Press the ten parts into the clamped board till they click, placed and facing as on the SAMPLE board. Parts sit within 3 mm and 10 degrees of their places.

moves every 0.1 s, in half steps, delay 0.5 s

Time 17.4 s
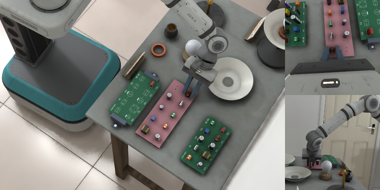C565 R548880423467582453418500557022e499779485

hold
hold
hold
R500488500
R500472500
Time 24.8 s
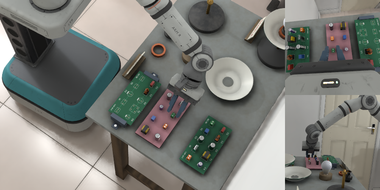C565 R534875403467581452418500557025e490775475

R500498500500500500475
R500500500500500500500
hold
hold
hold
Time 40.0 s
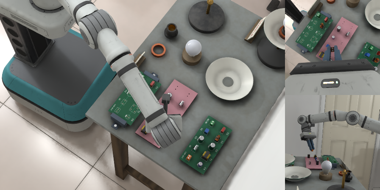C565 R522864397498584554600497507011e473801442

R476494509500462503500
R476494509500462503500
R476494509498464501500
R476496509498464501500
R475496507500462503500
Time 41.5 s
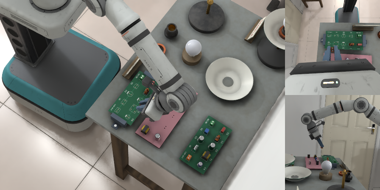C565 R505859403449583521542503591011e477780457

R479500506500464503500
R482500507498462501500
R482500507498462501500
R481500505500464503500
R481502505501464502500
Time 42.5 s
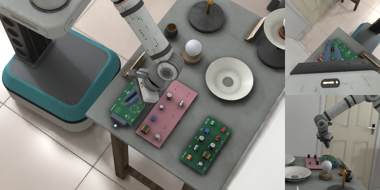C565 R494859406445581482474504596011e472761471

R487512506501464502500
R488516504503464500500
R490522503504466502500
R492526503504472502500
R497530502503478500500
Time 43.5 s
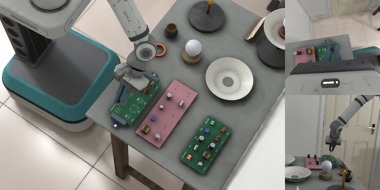C565 R487867409465581454420500561011e464750481

hold
hold
hold
hold
R493504491
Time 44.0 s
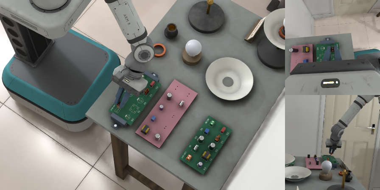C565 R487871409467581452418500557011e465751479

R486506483
R489508486
R496508495
R500508500
R500510500
R500512500
R500512500
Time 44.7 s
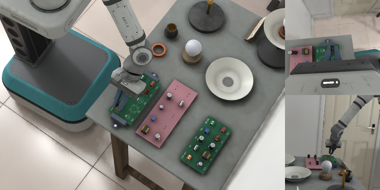C565 R486872407467581452418500557011e465752478

R500508500
hold
hold
hold
R499510498
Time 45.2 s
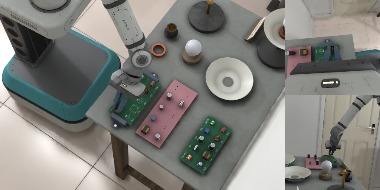C565 R485875407467581452418500557011e466753476

R498518497
R498520497
R496518495
R498508497
R499498498
hold
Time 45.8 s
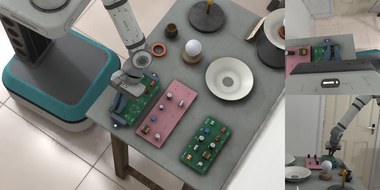C565 R486876407467581452418500557011e466754476

R499496498
hold
hold
R499496498500500500510
R499496498500500500507
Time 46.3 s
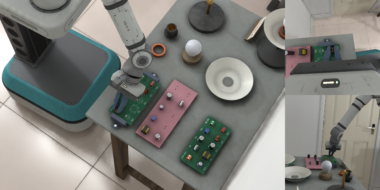C565 R486876407467581452418500557011e466754476

hold
hold
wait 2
R501494502
R501482502
R508468494
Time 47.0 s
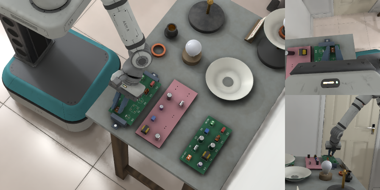C565 R485876407467581452418500557020e466754476

R522458483
R544462468499500498500
R565478453
R575492446500500500517
R573502444
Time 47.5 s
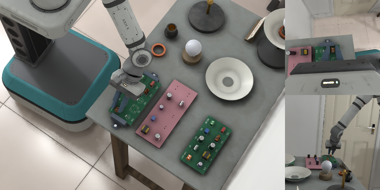C565 R486873407467581452418500557018e465753477

R561512454502500499500
R545522467
R528526480
R512524493
R503518498
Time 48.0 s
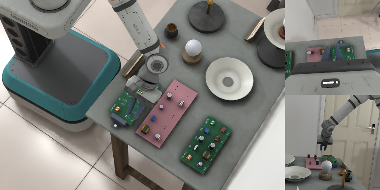C565 R500867396467581452418500557018e469756475

hold
hold
hold
hold
hold
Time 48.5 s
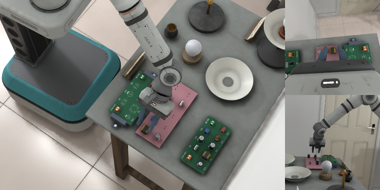C565 R509872390467582453418500557035e476766469

R500514500
R501530502500498500500
R501536502
R500528500
R500516500
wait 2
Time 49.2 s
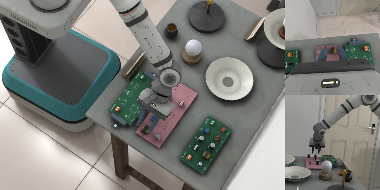C565 R509874389467582453418500557035e477767468

R500498500500500500465
hold
hold
hold
hold
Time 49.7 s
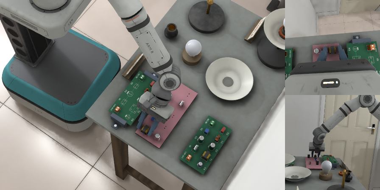C565 R509880389468582452417500556035e479770466

hold
hold
hold
R500488500
R498474501
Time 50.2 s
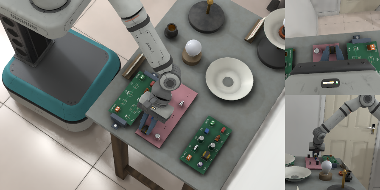C565 R509880389468582452417500556020e479770466

R497456502
R493444511
R483444534
R472456558
R465476569
R465496566
R474518551
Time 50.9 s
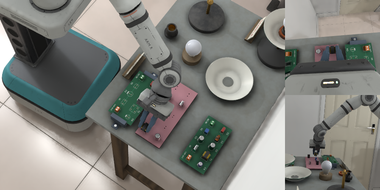C565 R509873390468582452417500556020e477767468

R482528535501502502500
R491528517
R497520505
R500510500
hold
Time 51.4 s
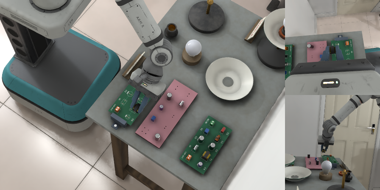C565 R502866405468582452417501556020e470755478

R500500500
R500500500
hold
hold
hold
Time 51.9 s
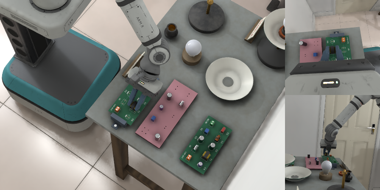C565 R500872408467582453418500557020e472756478

R500508500
R500516500
R500518500
R500514500
R500508500
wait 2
R499512498
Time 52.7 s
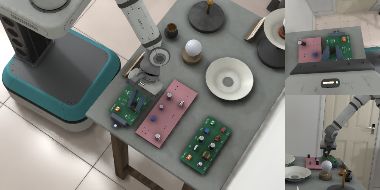C565 R500874408467582453418500557020e472757477

R498522497
R498524497
R498522497
R499510498
R500498500
R500496500
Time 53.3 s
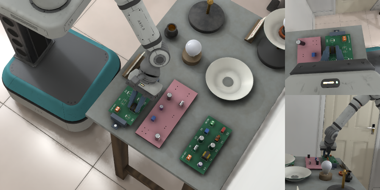C565 R500876408467582453418500557020e473758477

hold
hold
R500496500502500499510
R500496500502500499508
hold
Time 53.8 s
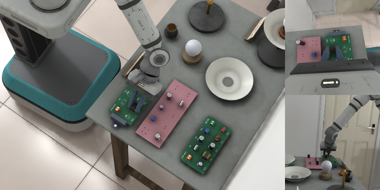C565 R500876408467582452418500557020e473758477

hold
R500494500
R500480500
R502462499500502500500
R505442493498506501500
R519438475498510501500
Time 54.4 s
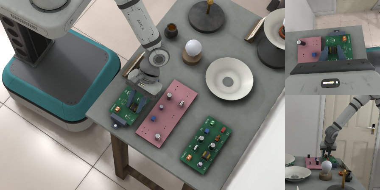C565 R500875408468582452418501557028e473757477

R537450450500514500500
R552472431500518500503
R560490421498518501500
R559508423498518501500
R552524431498518501500
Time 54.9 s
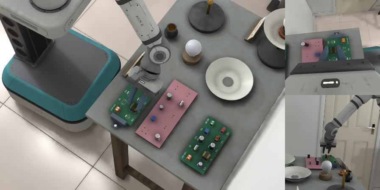C565 R500868408467582453419500558028e470754479

R539538449498514501500
R523548471498508501500
R508544488499504498500
R502532496499502498500
R499518498
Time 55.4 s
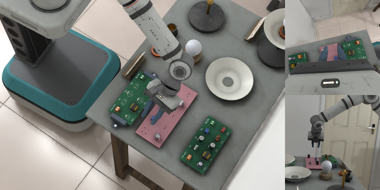C565 R514861390459581459429500570031e478767470

hold
hold
hold
hold
hold
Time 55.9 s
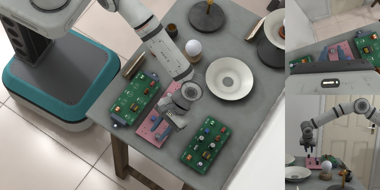C565 R519872382455581462435500576031e485782462

R500514500
R500526500
R500530500
R500524500
R498514501
hold
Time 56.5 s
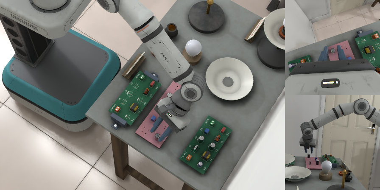C565 R519873382456581462435500576031e485783462

hold
R500498500500500500469
R500500500
hold
hold
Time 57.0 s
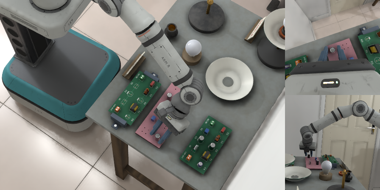C565 R519879382456581462435500576031e486786461

hold
hold
hold
hold
R500486500
R500472500500504500500
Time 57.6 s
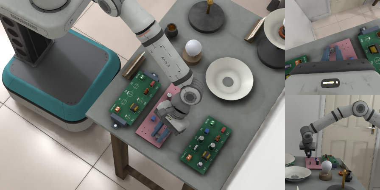C565 R519879382456581462435500576017e486786461

R498464501500514500500
R495468504499524498500
R497472505499532498500
R496476508499536498500
R496480508500536500500
R495480507498536501500
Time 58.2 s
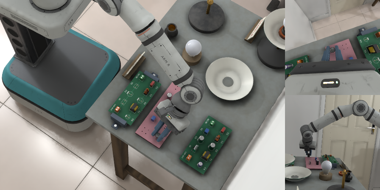C565 R519876382455581462436500576016e486785461

R496480508499538498500
R496480511498538497500
R494482512499538496500
R496482511500536497500
R494484512500536497500
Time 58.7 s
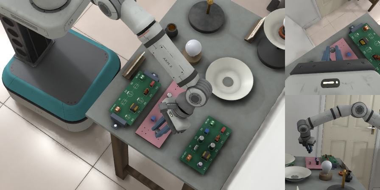C565 R518869384447581475460502592016e487789459

R494484515500538497500
R494484518500538497500
R492488519500536497500
R493490521500536497500
R492490522500538497500
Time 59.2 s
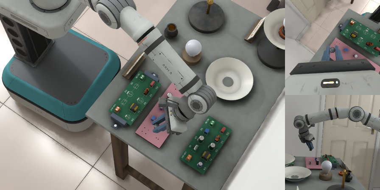C565 R517864387444583494494503600016e487795456

R491494520502538499500
R492494522502536499500
R492496522502536499500
R492496522502538499500
R492496522502538499500
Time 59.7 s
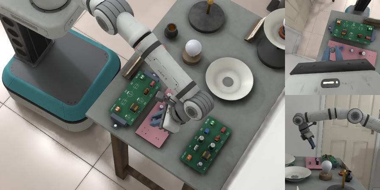C565 R515860391448584513528503596016e485798453

R493496521503536500500
R493496521503536500500
R493498521502538499500
R493498521502538499500
R493498521502538499500
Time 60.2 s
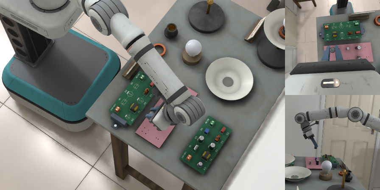C565 R513859397456585531560502580016e481795450

R495498519503536500500
R495498519503536500500
R495500519502538499500
R494500518502538499500
R495498519502536499500
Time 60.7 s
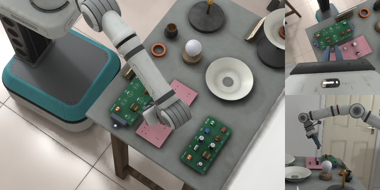C565 R511859403470584545584500555016e475788449

R495500517502536499500
R495500517502538499500
R495502517502538499500
R495502517502536499500
R495502517502536499500
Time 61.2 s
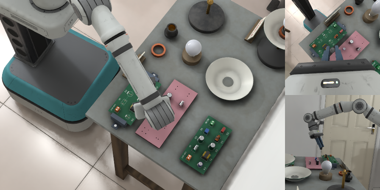C565 R510859408488583554597499522016e469780450

R494502515503538500500
R494504515503538500500
R496506514500536500500
R497508512500536500500
R496512511503536500500
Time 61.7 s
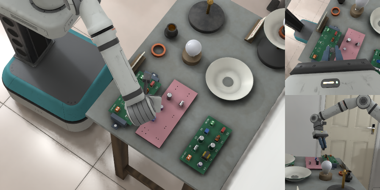C565 R509859413509582556599498488016e462771453

R496514508503536500500
R498518507501536502500
R499520506501534502500
R500524503501528502500
R498526501501522502500
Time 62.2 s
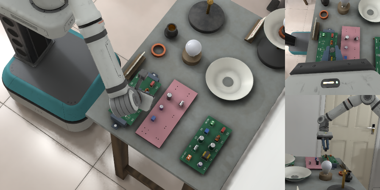C565 R508861417528582551589498454016e455763457

R498526501500514500500
R500524500500508500500
R500516500
hold
hold
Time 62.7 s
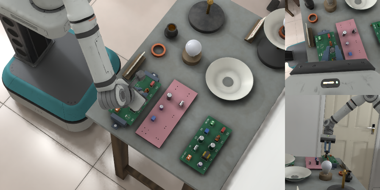C565 R507866418542581541570500429016e452759459

hold
hold
hold
hold
R500508500
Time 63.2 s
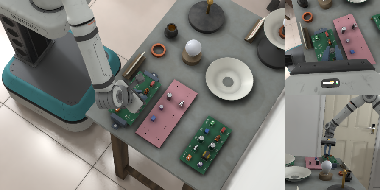C565 R507871418545581538565500424016e452760458

R497516500
R497518500
R500514500
R500508500
R500504500
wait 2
R501510502
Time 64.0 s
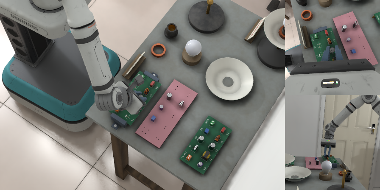C565 R507874418545581538565500424016e452761456

R502516503
R502518503
hold
R503508500
R500498500
R500496500
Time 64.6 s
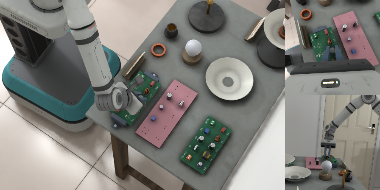C565 R507875418545581538565500424016e453762456

hold
hold
R500494500500500500510
R500494500500500500508
hold
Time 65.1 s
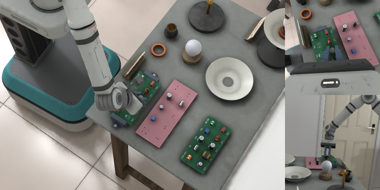C565 R507875418545581538565500424016e453762456

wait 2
R500502500
R500494500
R500480500
R503468500500506500500
R511464501500518500500
